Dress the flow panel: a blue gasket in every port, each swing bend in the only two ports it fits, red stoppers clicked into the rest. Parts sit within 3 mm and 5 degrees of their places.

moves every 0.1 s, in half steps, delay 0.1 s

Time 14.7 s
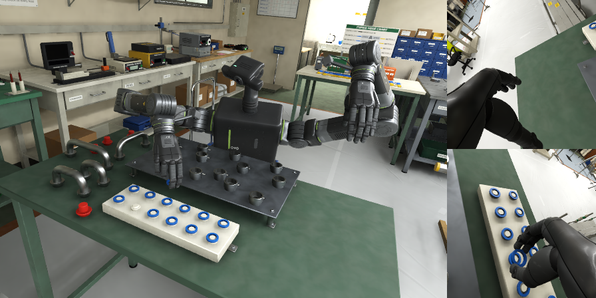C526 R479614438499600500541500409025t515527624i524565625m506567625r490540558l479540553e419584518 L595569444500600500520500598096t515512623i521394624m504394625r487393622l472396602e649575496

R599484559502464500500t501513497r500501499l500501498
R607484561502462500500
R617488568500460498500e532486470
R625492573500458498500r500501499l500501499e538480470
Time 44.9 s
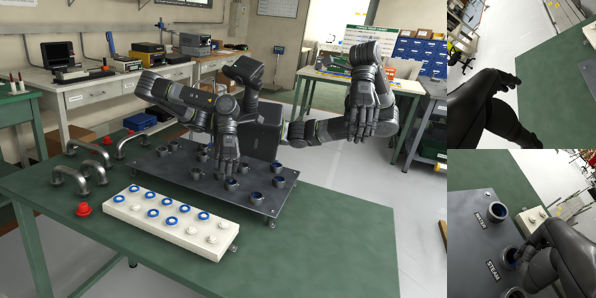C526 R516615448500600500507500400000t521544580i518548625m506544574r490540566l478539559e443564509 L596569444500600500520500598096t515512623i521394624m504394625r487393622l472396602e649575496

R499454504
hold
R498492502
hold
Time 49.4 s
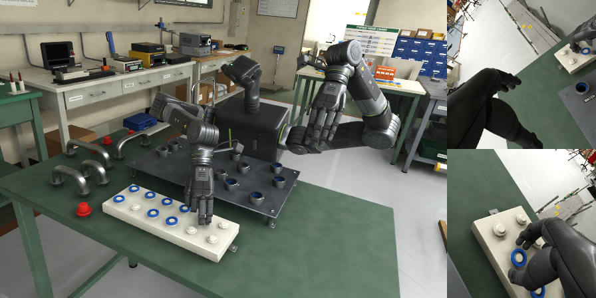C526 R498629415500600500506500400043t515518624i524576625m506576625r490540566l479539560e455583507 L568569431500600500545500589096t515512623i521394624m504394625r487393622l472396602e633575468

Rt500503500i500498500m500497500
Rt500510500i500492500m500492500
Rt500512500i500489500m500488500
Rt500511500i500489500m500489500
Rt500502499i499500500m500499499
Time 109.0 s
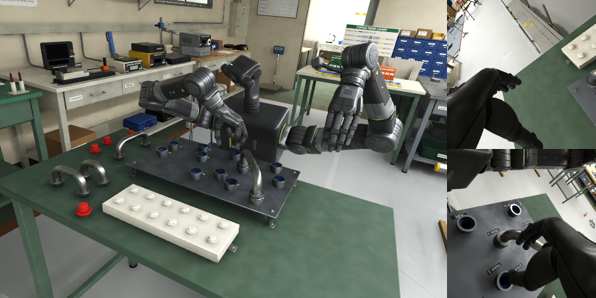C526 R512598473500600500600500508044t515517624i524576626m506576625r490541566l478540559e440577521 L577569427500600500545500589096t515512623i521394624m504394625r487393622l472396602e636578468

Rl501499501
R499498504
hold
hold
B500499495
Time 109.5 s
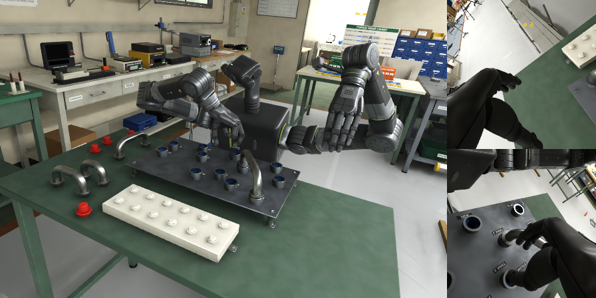C526 R511598474500600500600500508044t515517624i524576626m506576625r490541566l479539560e439578521 L577569427500600500545500589096t515512623i521394624m504394625r487393622l472396602e636578468

B501496482
B503493464
B504490449
B504488441
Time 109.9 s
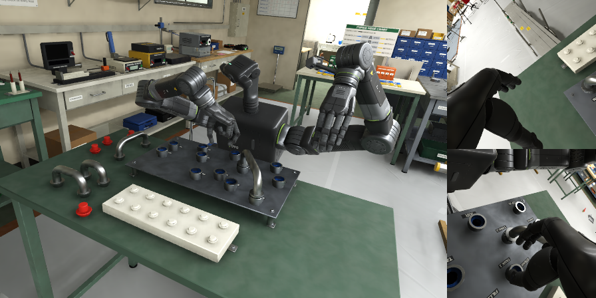C526 R502598478500600500600500501044t515517624i524576626m506576625r490541566l479539560e431578533 L564569425500600500551500586096t515512623i521394624m504394625r487393622l472396602e623578461

B504487442
B503489449
B502492463
B501496481
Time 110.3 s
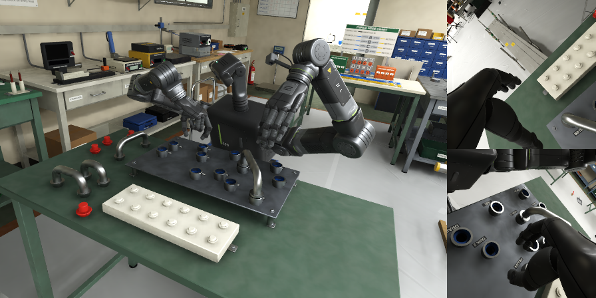C526 R481598488500600500599500484044t515517624i524576626m506576625r490541566l479539560e422578553 L533569426501600500565500576096t515512623i521394624m504394625r487393622l472396602e600578452

hold
hold
hold
hold
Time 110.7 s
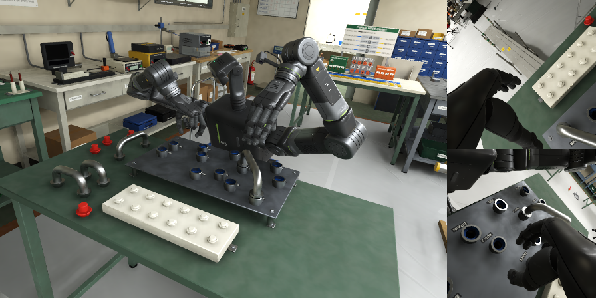C526 R480598489500600500598500483044t515517624i524576626m506576625r490541566l479539560e422578553 L532569426500600500566500575096t515512623i521394624m504394625r487393622l472396602e599578452

hold
hold
hold
hold
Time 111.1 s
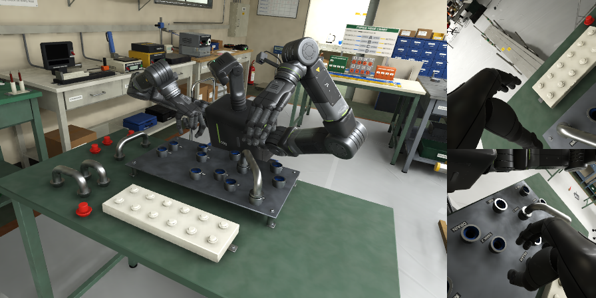C526 R479598489500600500598500483044t515517624i524576626m506576625r490541566l479539560e422578553 L531569427500600500566500575096t515512623i521394624m504394625r487393622l472396602e599578452

R486494510500502500500t500496500i500503499m500504500
R465492522500504500500t500491500i500509499m500510500
R435500539500508500500t500486500i500514500m500514500
R413512551500512500500t500488500m500511500e454524568
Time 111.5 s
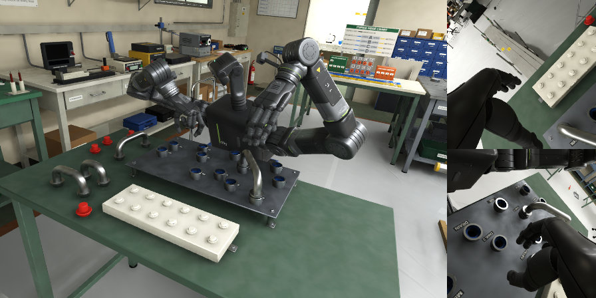C526 R475598492500600501598500481055t515512624i524582625m506582625r490541566l479539560e418579558 L531569426500600500566500575096t515512623i521394624m504394625r487393622l472396602e599578452

R400522559500516500500e451528583
R396528560500516500500e456530588
R396528560500516500500e462532587
R396530560500516500500e469536584
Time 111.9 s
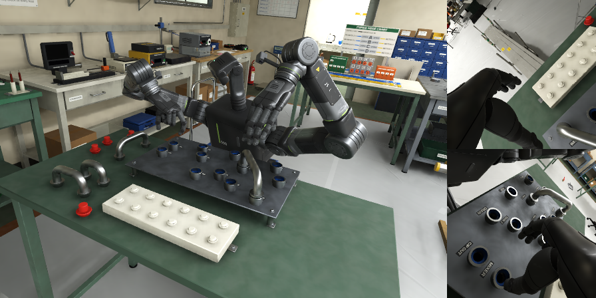C526 R455603503500600500596500471074t515502624i524591626m506591625r490541566l479539560e409585576 L531569427500600500566500575096t515512623i521394624m504394625r487393622l472396602e599578452

R396530560500516500500e475536581
R398530559500514502500e482534576
R396530560500516502500e487530571
R402528557500514500500e493526566
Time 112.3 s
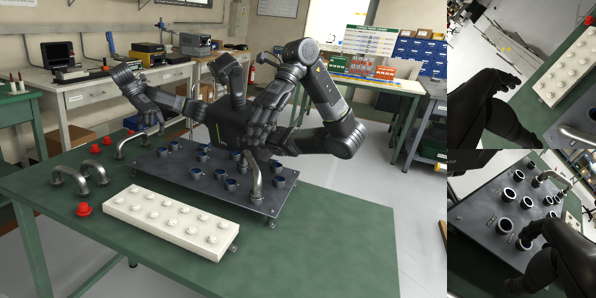C526 R435609514500600500592500461074t515502624i524591626m506591625r490541566l479539560e405592592 L531569427500600500566500575096t515512623i521394624m504394625r487393622l472396602e599578452

R423526547500512500500e497522553
R445520533500508502500e497520533
R472510517500504502500e498514514
R491504506e498506502
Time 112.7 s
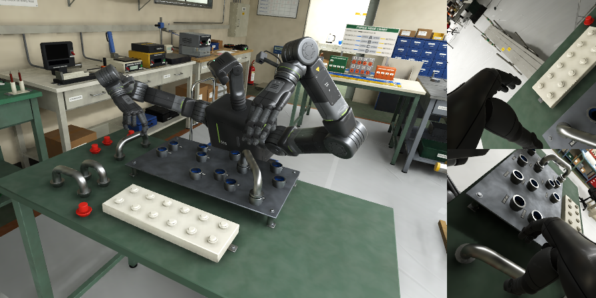C526 R420614523500600500589500454074t515502624i524591626m506591625r490541566l479539560e405596600 L531569427500600500566500575096t515512623i521394624m504394625r487393622l472396602e599578452

Re500500498
hold
R502494502
hold
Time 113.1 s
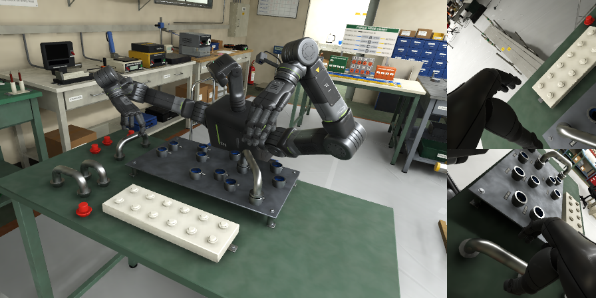C526 R420614523500600500589500454074t515502624i524591626m506591625r490541566l479539560e405596600 L531569427500600500566500575096t515512623i521394624m504394625r487393622l472396602e599578452

hold
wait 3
R502498502
R502498500
R502498500
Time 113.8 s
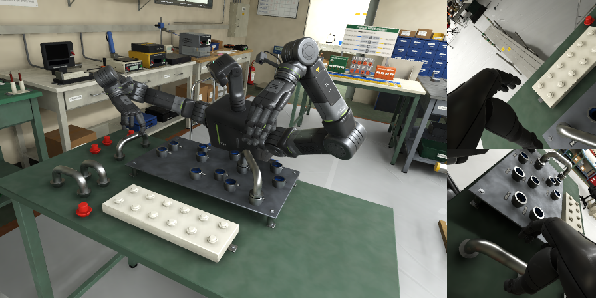C526 R420614523500600500589500454074t515502624i524591626m506591625r490541566l479539560e404596600 L531569427500600500566500575096t515512623i521394624m504394625r487393622l472396602e599578452

hold
hold
R500520502t500506500i500496500m500494500
R500540502500502500500t500511500i500490500m500489500
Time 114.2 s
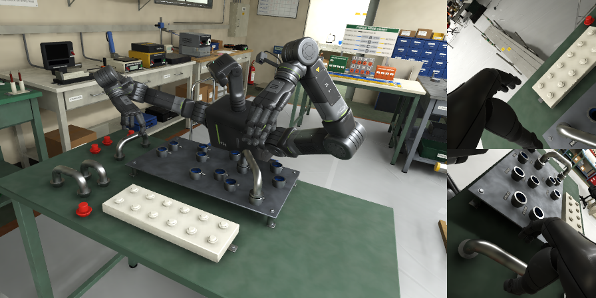C526 R420615522500600500589500454072t515503624i524590626m506590625r490541566l479539560e404597600 L531569427500600500566500575096t515512623i521394624m504394625r487393622l472396602e599578452

R498544502t500512500i500489500m500488500
R498528502t500511500i500489500m500488500
R500514502t500510500i500488500m500488500
Rt500510500i500488500m500488500
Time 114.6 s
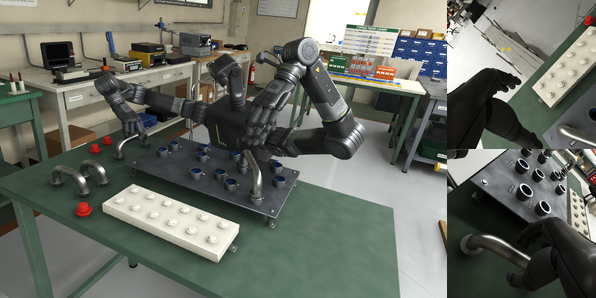C526 R420622522500600500588500453043t515517625i524576626m506574625r490541566l479539560e404600602 L531569427500600500566500575096t515512623i521394624m504394625r487393622l472396602e599578452

Rt500509500i500487500m500488500
Rt500510500i500487500m500488500
Rt500510500i500493500m500495500 L500498502
Rt500510500i500494500m500498500
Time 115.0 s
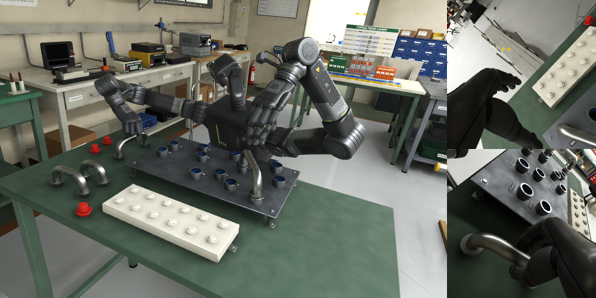C526 R420622522500600500588500453021t515526625i524562626m506562626r490541566l479539560e404600602 L531569427500600500566500575096t515512623i521394624m504394625r487393622l472396602e599578452

Rt500505498i499497498m500497498r500500499l500500499
Rt501510496i499493497m500493497r500500497l500500498
R502498502t502515494i498490496m500490495l501500497
R502494502i499492497m500492496r500500497
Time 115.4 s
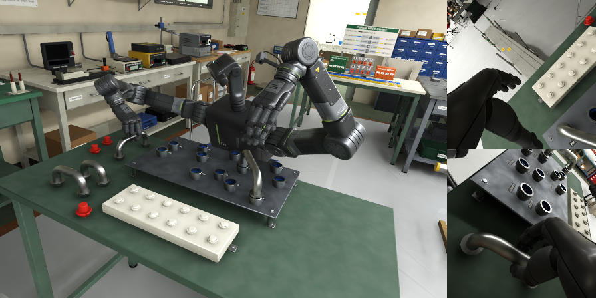C526 R420623522500600500588500453019t515527624i524561625m506561625r490540564l479539558e404600602 L531569427500600500566500575096t515512623i521394624m504394625r487393622l472396602e599578451

R506478499t502517495i499491497m500491497r500500497l501501497
R513458496500506500500r500500497e503480493
R534440484500524500500r500500497l500500498e507464495
R553428475500542500500r500500497l500500498
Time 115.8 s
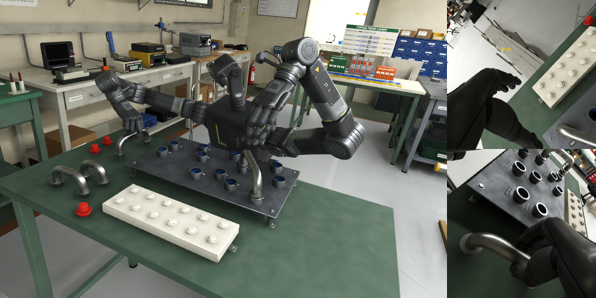C526 R422617521500600501585500447018t516528624i524560625m507561625r490540561l479540555e405597601 L531569427500600500566500575096t515512623i521394624m504394625r487393622l472396602e599578452

R571422466498554500500
R579430463500558500500r500501497l500501498
R584438456500558500500
R586444455500558500500e520436474
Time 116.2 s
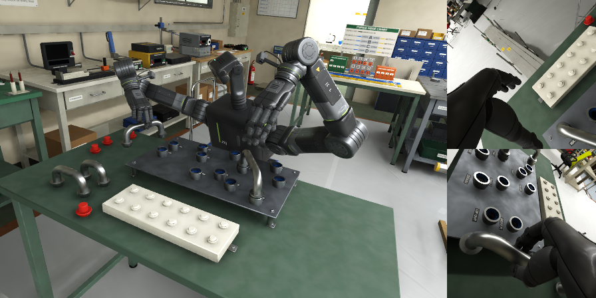C526 R437603513499600501560501420018t516528624i524560625m507561625r490541558l479540553e407587599 L531569427500600500566500575096t515512623i521394624m504394625r487393622l472396602e600578452

R592456454498558498500r500501498l500501499e525432469
R596470454498558498500e531428465
R600488453498558500500e537426453
R598502454500558500500r499501499l500501499e546422446
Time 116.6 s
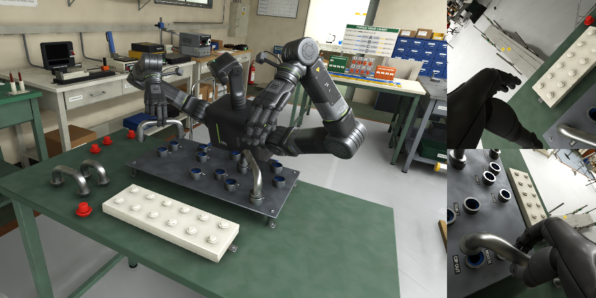C526 R455597503499600500524500403018t516528624i524560625m507561625r490542556l478541552e413573592 L531568427500600500566500575096t515512623i521394624m504394625r487393622l472396602e599578452

R588514455500554498500e551428443
R575516461498548498500e549444439
R555516475498534498500e532470446
R534510486498520498500e516490461
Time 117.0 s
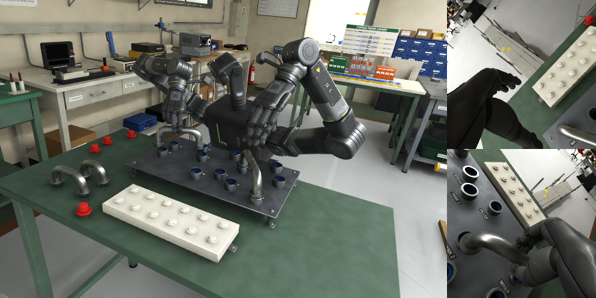C526 R471601495499600500492500400018t516527624i524560625m507561625r489543556l478542551e422562580 L531569426500600500566500575096t515512623i521394624m504394625r487393622l472396602e599578452

R513506496
hold
R498496502500500500500
hold
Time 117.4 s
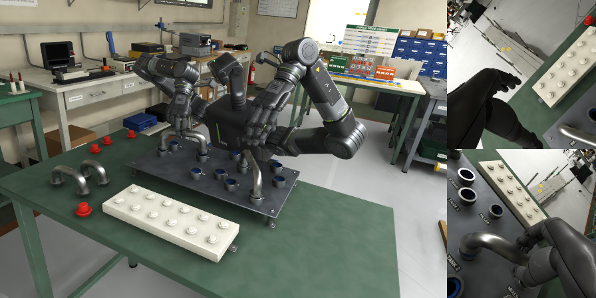C526 R473602494500600500489500401018t516527624i524560625m507561625r489543556l478542551e422561578 L531569427500600500566500575096t515512623i521394624m504394625r487393622l472396602e599578452

hold
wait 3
R501496504
hold
R501496506
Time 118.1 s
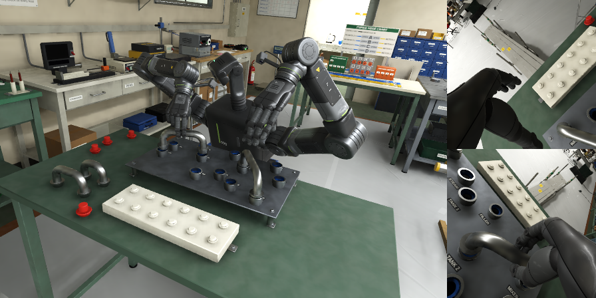C526 R473602494500600500489500401018t516527624i524560625m507561625r489543556l478542551e422561578 L531569427500600500566500575096t515512623i521394624m504394625r487393622l472396602e599578452

hold
hold
hold
R499498504501500504500
R497500505501500506500
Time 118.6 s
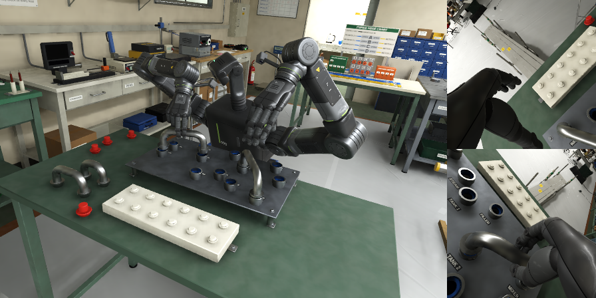C526 R473602494499600500489500401018t516527624i524560625m507561625r489543556l478542551e422561578 L531569427500600500566500575096t515512623i521394624m504394625r487393622l472396602e599578452

R497506505
R499512504
R498514502
R500512502
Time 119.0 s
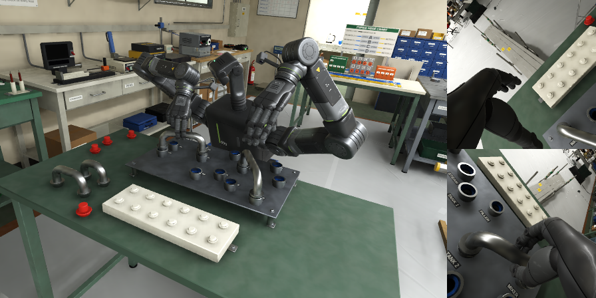C526 R472605495497600500489500401018t516527624i524560625m507561625r489543556l478542551e422562578 L531569427500600500566500575096t515512623i521394624m504394625r487393622l472396602e599578452

R500506502i498492498m499491496r500501500
R501500504
hold
hold
hold
